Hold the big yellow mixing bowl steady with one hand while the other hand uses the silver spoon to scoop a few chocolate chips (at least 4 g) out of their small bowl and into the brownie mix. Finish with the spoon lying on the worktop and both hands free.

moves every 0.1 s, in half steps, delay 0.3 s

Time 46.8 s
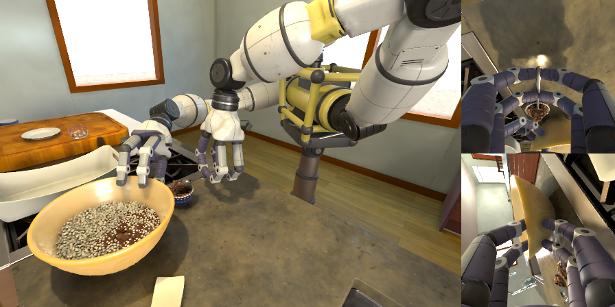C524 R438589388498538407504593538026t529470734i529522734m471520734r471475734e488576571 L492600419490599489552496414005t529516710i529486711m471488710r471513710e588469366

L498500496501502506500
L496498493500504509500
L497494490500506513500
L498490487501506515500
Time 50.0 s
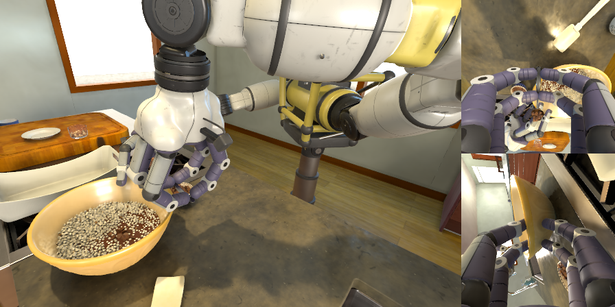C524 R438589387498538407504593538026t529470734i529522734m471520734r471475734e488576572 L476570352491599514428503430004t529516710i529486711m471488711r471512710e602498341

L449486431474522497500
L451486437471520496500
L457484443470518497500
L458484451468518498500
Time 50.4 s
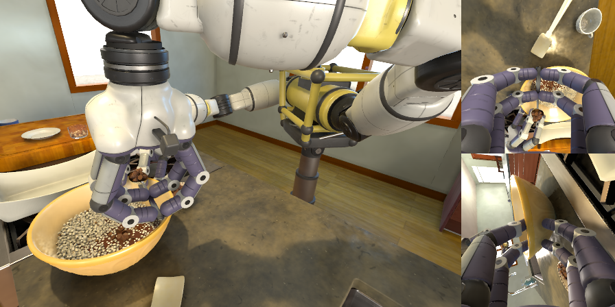C524 R438589387498538407504593538026t529470734i529522734m471520734r471475734e488576571 L467568337496600505416500445004t529516710i529486711m471488711r471512710e586494347

L464486462464518500500
L465486473464518500500
L471486485464516500500
L477486493464516500500
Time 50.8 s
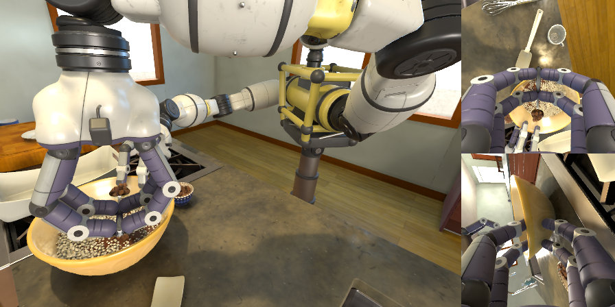C524 R438589387498538407504593538026t529470734i529522734m471520734r471475734e488576571 L458565323499599487409494459004t529516710i529486711m471488711r471512710e574490355

L482486504464516500500e507472519
L485486510465516501500e511476514
L486488516466516503500e514484506
L489486519466514503500e515492499
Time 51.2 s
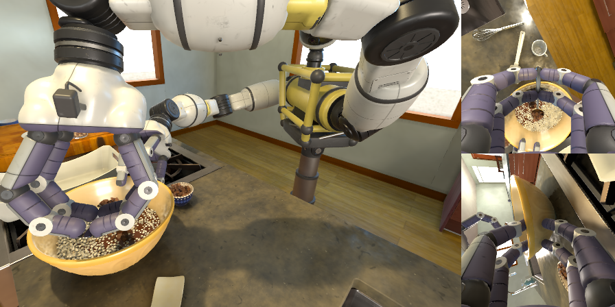C524 R438589387498538407504593538026t529470734i529521734m471520734r471475734e488576571 L451562318498593464404487473004t529516710i529486711m471488711r471512710e571484361

L493486521466514503500e513492500
Ri500494498 L493488521469514504500e512496497
L493488523470514503500e512502492
L495488522470514503500e511500495
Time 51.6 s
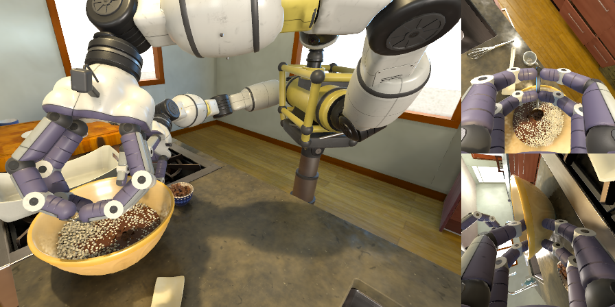C524 R438589388498538407504593538026t529470734i529522734m471520734r471475734e488576572 L448559319491581441402481489004t529516710i529486711m471488711r471512710e573481362

L496490524470514506500e510504493
L499490525470514506500e509512487
L501492524470514506500e506506490
L502494523470512508500e504498498
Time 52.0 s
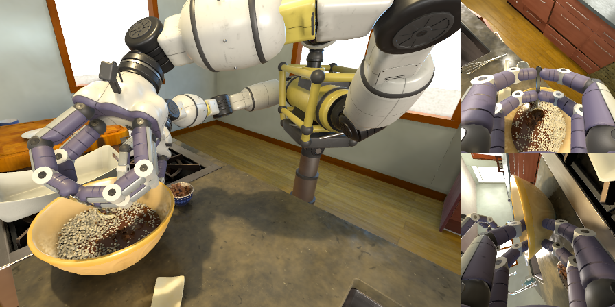C524 R438589387498538407504593538026t529470734i529521734m471520734r471475734e488576572 L447555323481564425403477505004t529516710i529486711m471488711r471512710e576480361

L503494525471512510500e503508492
L506496526471512510500e502524481
L508500521473512509500e501520484
L507500519477510507500
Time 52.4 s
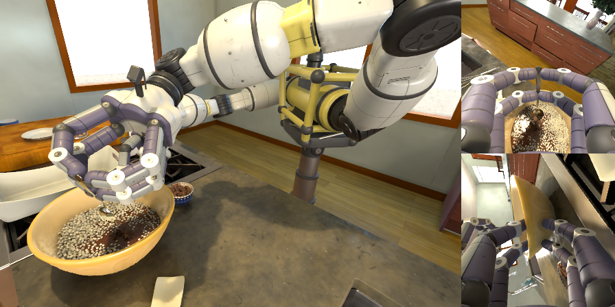C524 R438589387498538407504593538026t529470734i529521734m471520734r471475734e488576571 L446552328469543415406474521004t529516710i529486711m471488711r471512710e577481360

L504498513483506506500
L503500510488504503500
hold
Li500519489
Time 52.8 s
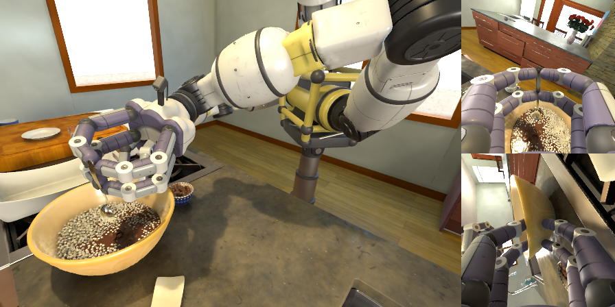C524 R438589387498538407504593538026t529470734i529521734m471520734r471475734e488576571 L447550333459524412410473535004t529516710i529486711m471488711r471512710e578484357

L500500500
hold
hold
hold
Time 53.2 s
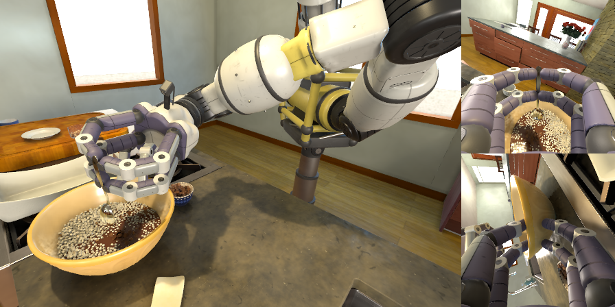C524 R438589388498538407504593538026t529470734i529521734m471520734r471475734e488576571 L447550335456518412412473538004t529516710i529486711m471488711r471512710e577484357

hold
hold
hold
hold
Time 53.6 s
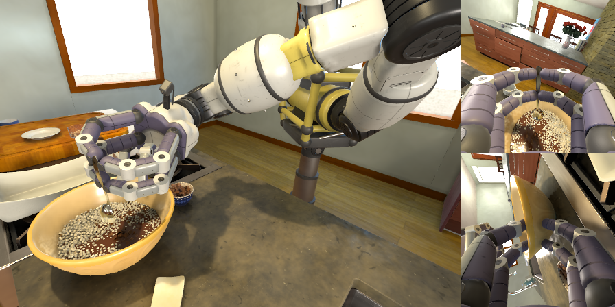C524 R438589388498538407504593538026t529470734i529521734m471520734r471475734e488576571 L447550335457518412411473538004t529516710i529486711m471488711r471512710e577484357

L503496501502500499500
L506490504505498497500
L514476511511494495500
L522466518519492493500
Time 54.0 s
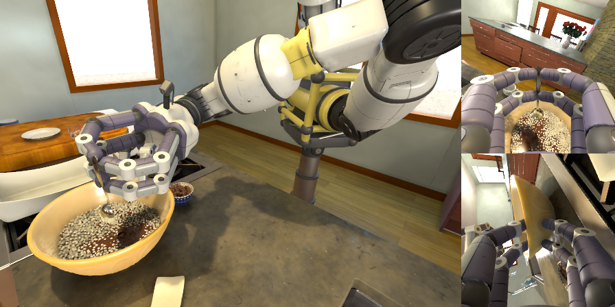C524 R438589387498538407504593538026t529470734i529521734m471520734r471475734e488576571 L447550335457519412411473538004t529516710i529486711m471488711r471512710e577484357

L532462524526490490500
L541470525531490487500
L544484527534490488500
L545500525537492489500
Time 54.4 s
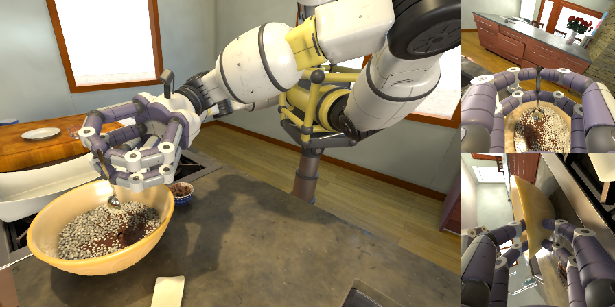C524 R438589387498538407504593538026t529470734i529521734m471520734r471475734e488576571 L450546337460527412409474533004t529516710i529486711m471488711r471512710e581482358

L550510525537492489500e532516478
L555518527536492487500
R501500497 L556528528536492487500
Re497498504 L556536528537490489500
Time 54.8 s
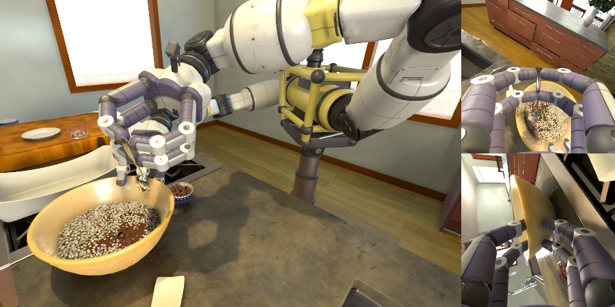C524 R438589388498538407504593538026t529470734i529521734m471520734r471475734e488576572 L460543343469551419405476521004t529516710i529486711m471488711r471512710e589480356

R503500496 L557542526538490491500
R503500496e496494506 L558550527539492488500
R505500496 L558556527539492488500
R502500495 L557562526539490490500e528558462
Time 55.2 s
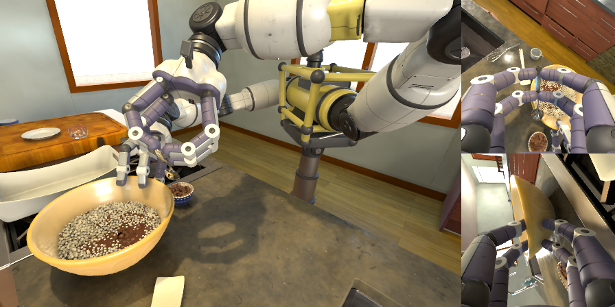C524 R438589387498538407504593538026t529470734i529522734m471520734r471475734e488575571 L472549350478572434403479510004t529516710i529486711m471488711r471512710e596484351

R502500495 L556570524539490490500e531568458
R504500494e497492504 L553574521539492490500
L548576521539492490500
L547580519540492491500
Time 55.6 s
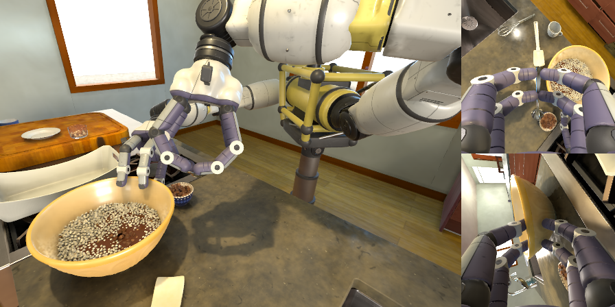C524 R438589387497538407504593538026t529470734i529522734m471520734r471475734e487573571 L485562357486589455401485500004t529516710i529486711m471488711r471512710e603494343

R502500499497500499500 L543586515539492492500
R501500497 L537590513537492493500
L532592511535492494500
L526588507529492495500
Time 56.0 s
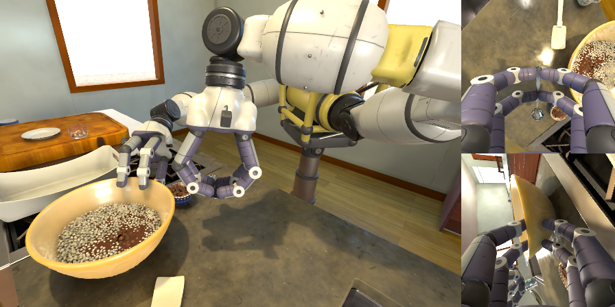C524 R439589386497538407504593538026t529470734i529522734m471520734r471474734e487571571 L496578363493598481401492491004t529516710i529486711m471488711r471512710e610510335

L519580506519494498500e521572483
L512570505511494499500
L508556503
L503540501502498499500
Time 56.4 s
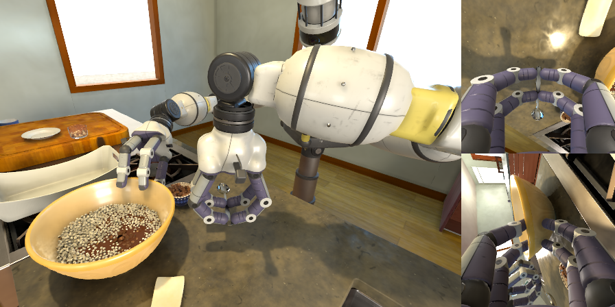C524 R439589385497538408504592538026t529470734i529521734m471520734r471475734e487570571 L503597366498600505401499485004t529516710i529486711m471488711r471512710e617528329

L501528502
L501520502
L500510500
L500504500
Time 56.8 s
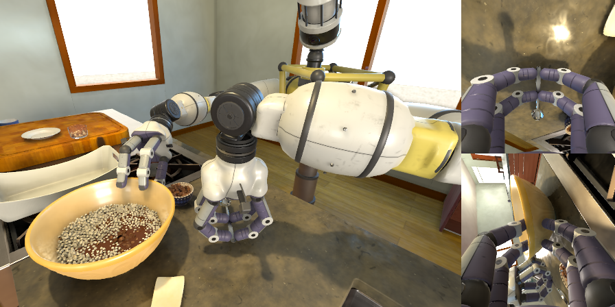C524 R439589385497538408504592538026t529470734i529522734m471520734r471475734e487570571 L505609367498600510402500482004t529516710i529486711m471488711r471512710e619536327

hold
hold
hold
L500500500
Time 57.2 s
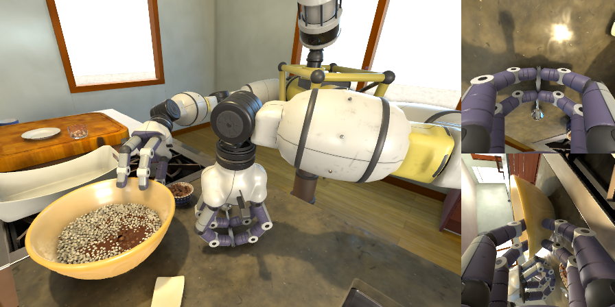C524 R439589385497538407504592538026t529470734i529521734m471520734r471475734e487570571 L505612367499600510402500482004t529516710i529486711m471488711r471512710e619537327

L500504500
L500506500
L500508500t500490494i500519488r500486492
L500506500
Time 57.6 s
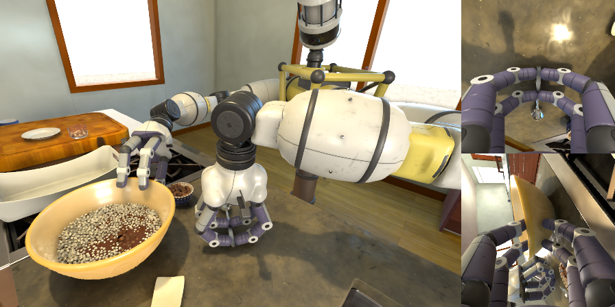C524 R439589385497538407504592538026t529470734i529521734m471520734r471475734e487570571 L505612367498600510402500482004t529516710i529486711m471488711r471512710e620537327

L500506500
Rt500502499i500497499m500498500r500503499 L500506500t500495497i500510494m500509495r500493496
R500500500500500500500t500499500i500499500m500499500r500501500 L500500500t500500499i500501500m500501500r500499500
Rt500498500i500502500m500502500r500498500 Lt500502500i500498500m500498500r500502500
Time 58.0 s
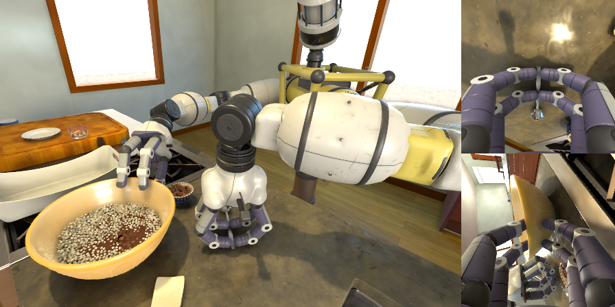C524 R439589385497538407504592538026t529470734i529521734m471520734r471475734e487570571 L505614367498600510402500482004t529516710i529486711m471488711r471512710e620538327

Rt500496500i500505500m500505500r500496500 Lt500504500i500495500m500495500r500504500
Rt500489500i500516500m500518500r500487500 Lt500511501i500488500m500486500r500513500
Rt500488500i500517500m500519500r500483499 Li500488500m500485500r500514500
Rt500494501i500514501m500515501r500488500 Lm500489500
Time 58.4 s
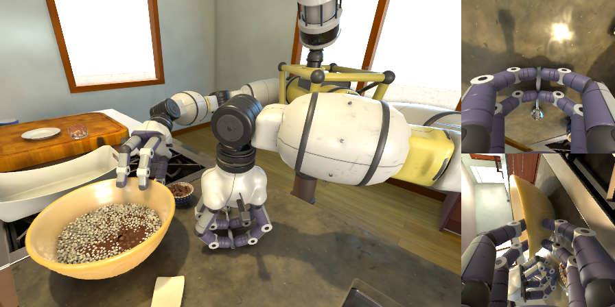C524 R439589385497539408504592539027t529468734i529522734m471520734r471474735e487569571 L505614367498599510402500482005t529516709i529486711m471488711r471513711e620538327

Rt500501500r500495500 Lm500496500r500505500
Rt500502500 Lr500501500
Rt500497500i500505500m500505500r500497500 Lt500508501i500492500m500493500r500508500
R501498502 L500498500t500507500
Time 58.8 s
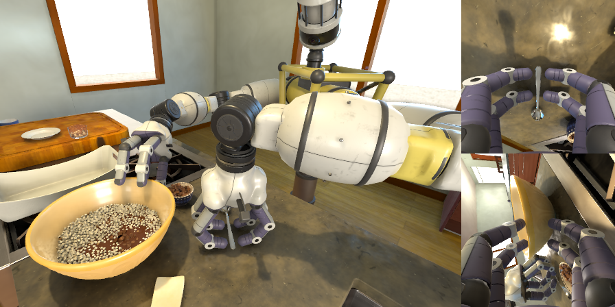C524 R439589385497538408504592538055t529457734i529538734m471538734r471459734e487570571 L505614367498600510402500482027t529527710i529474711m471473711r471526710e620538327

R500494504 L500494500t500506500
R501488511 L500488500m500497500
R502482517 L500478500
R502474526 L501468502499500503500
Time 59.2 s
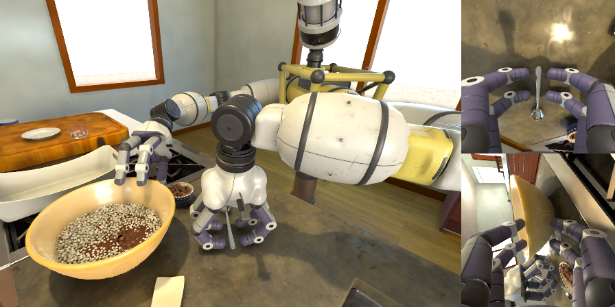C524 R439589386497538407504592538061t529456735i529543735m471543735r471456734e487570571 L505614367498600510402500482040t529533711i529468711m471468711r471533710e620537327

R503468534 L501460502497500504500
R507460541 L503454501495500504500
R509452547t500494500i500506500m500506500r500494500 L504444503494500505500t500504507i500492512m500492512r500507512
R510448553 L505440506493500508500t500509513
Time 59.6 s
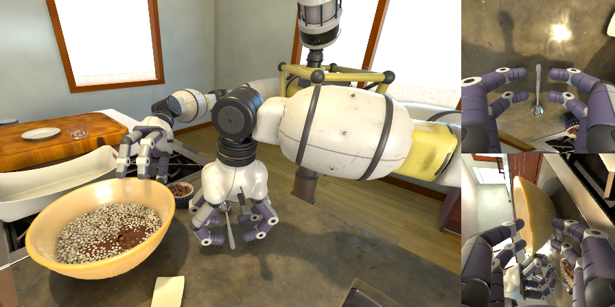C524 R439585389497538407504593538063t529455735i529544735m471545735r471455734e485568576 L505609367497599510402499482044t529535711i529465711m471465711r471535711e620537327

R514448556 L507436505492500511500t500507510i500494509
R517446558t500499500 L507432505489500514500t500507507
R522446558 L511432508485500519500
R524448559 L512434512481500520500t500503502
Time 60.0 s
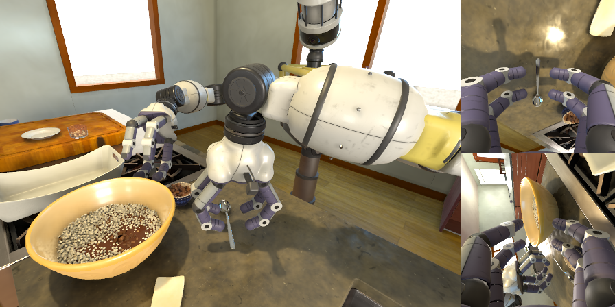C524 R441576399496538407504593537072t529451735i529548735m471549735r471451735e479562588 L506598368492600505402493482055t529539717i529458720m471459720r471541720e622537327

R525456557 L513440509482500522500t500502501
R525462550 L512448510484500521500t500497498
R520470541 L511458508485502519500
R517478530 L508468507486502513500
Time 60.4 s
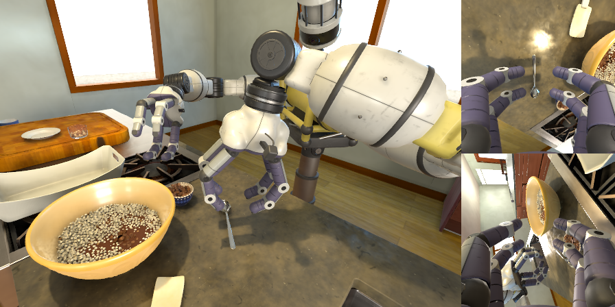C524 R445565412496537407504593537075t529450735i529550735m471550735r471450734e475554603 L507583369477597495404476483063t529546725i529457722m471457723r471542722e627542326

R510486520 L504482505491500509500
R506492508 L501492502
L500496500498500501500
R500500500 L500498500
